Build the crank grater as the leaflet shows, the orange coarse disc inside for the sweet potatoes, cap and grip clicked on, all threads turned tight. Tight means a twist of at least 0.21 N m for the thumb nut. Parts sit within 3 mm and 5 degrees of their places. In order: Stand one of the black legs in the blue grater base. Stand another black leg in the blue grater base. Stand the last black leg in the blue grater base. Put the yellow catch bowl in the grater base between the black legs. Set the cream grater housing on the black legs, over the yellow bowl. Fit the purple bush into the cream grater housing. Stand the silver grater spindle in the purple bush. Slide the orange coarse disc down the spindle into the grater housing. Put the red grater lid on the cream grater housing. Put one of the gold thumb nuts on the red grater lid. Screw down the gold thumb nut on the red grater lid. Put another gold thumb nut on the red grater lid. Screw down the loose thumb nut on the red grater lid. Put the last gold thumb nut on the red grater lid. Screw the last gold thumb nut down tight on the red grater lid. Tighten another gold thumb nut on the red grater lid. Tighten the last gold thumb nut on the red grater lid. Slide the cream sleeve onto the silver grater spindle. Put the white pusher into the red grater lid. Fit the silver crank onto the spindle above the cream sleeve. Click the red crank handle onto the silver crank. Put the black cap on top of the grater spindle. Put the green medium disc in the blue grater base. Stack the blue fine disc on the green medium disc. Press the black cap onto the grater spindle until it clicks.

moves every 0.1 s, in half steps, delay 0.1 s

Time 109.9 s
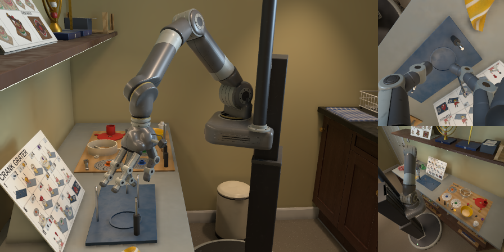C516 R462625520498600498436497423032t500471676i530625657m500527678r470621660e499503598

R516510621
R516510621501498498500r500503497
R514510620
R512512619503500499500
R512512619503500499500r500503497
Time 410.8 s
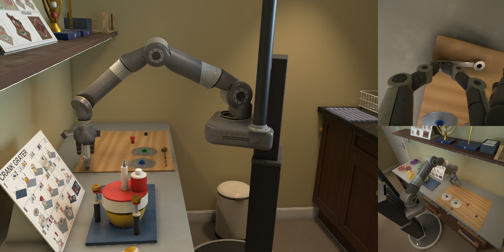C516 R385659627500600500469500595002t500485675i530617663m500510677r470616664e466532619

R500474500i500492505r500492505
R502468501i500492505r500492505
R502474501t500510496i500492505r500492505
R500482500i500492505r500492505
Ri500492504r500492504
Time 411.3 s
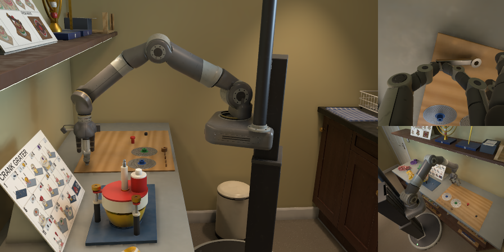C516 R386652627500600500469500595002t500485675i530604672m500511678r470604672e468529619

hold
Ri500496502r500495502
Ri500496501r500496502
R502496501
R505484493500492500500
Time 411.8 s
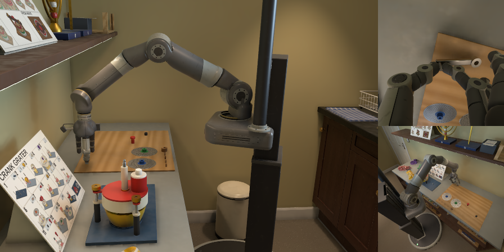C516 R385652627500600500469500595002t500485675i530594676m500511678r470595676e468528619

R511472483502484501500
R520466469502472501500
R528466457502458501500
R536466449502450501500
R540464442502446501500
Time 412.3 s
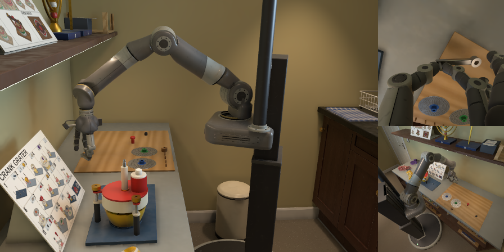C516 R392643618499600501440498580002t500485675i530594676m500511678r470594677e475519617

R541464440504444501500
R541464440504442501500
R539462440501442503500
R540462442499444502500
R540462442502444501500
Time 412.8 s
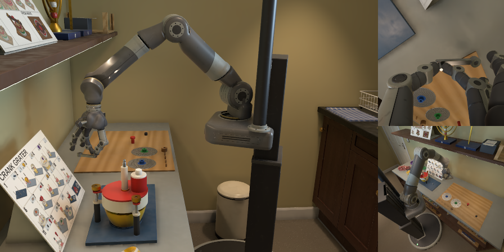C516 R403633601495600501407495536002t500485675i530594676m500511678r470594677e486507615

R540464442502444501500
R541464440499444502500
R540462442499444502500
R542462443499444502500
R542464443499442502500
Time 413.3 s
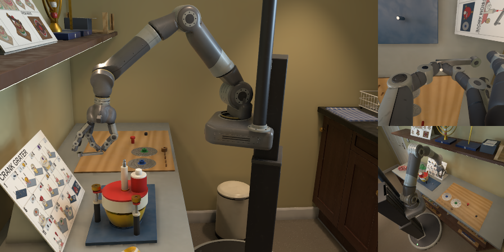C516 R414623585492600498402492482002t500485675i530594676m500511678r470594677e496498616

R540464442499442502500
R540464442499444502500
R540464442497444501500
R542464443497444501500
R542464443497444501500
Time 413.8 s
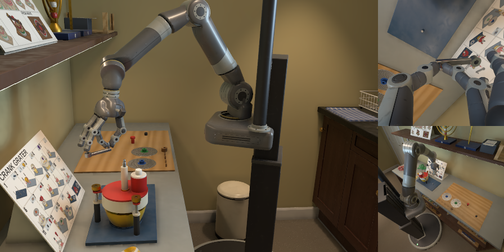C516 R426613568492599493427489432002t500485675i530594676m500511678r470594677e504493617

R543464441497444501500
R540464442497444501500
R540464442497442501500
R540462442496444499500
R541462445496446499500
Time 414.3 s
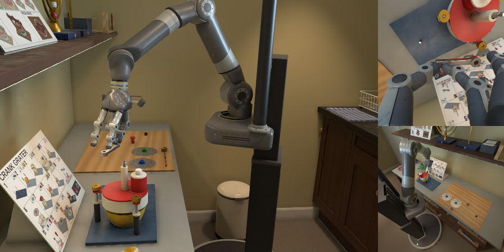C516 R438602552496599487474487404002t500485675i530594676m500511678r470594677e508491618

R537468450498450499500
R530476458498458499500
R522498470498470499500
R511514481498482499500
R505512491498492499500
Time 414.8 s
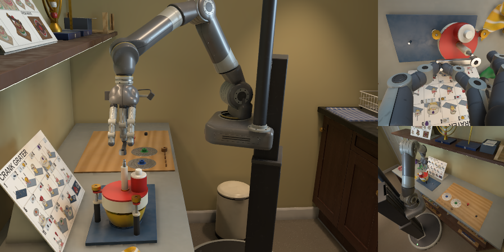C516 R445599541501599485509485401002t500485675i530594676m500511678r470594677e507491617

hold
hold
hold
hold
hold
R500504500498500499500
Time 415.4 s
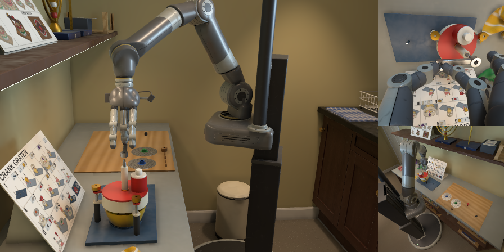C516 R445599541501599485510485402002t500485675i530594676m500511678r470594677e507491617

R500510500
R499514502
R499514502498502499500
R500514500
R502512501
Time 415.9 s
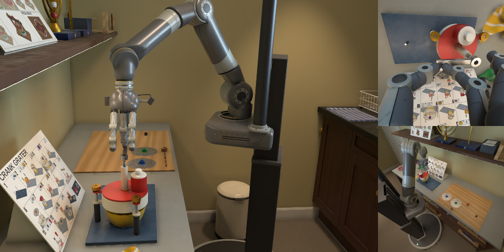C516 R445603541502599484509483402002t500485675i530594676m500511678r470594677e505492617

R500510500
R500510500499500502500m500481491
R500508500
R500504500
R500502500
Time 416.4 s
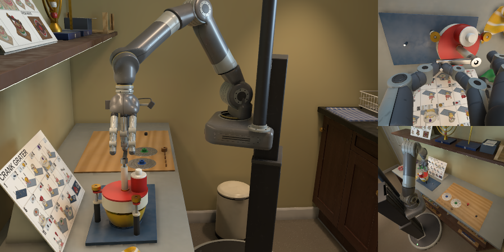C516 R445605541501599483509483402002t500485675i530594676m500511678r470594677e505493617

hold
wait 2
R500502500
R500504500
R502508501
R502512501
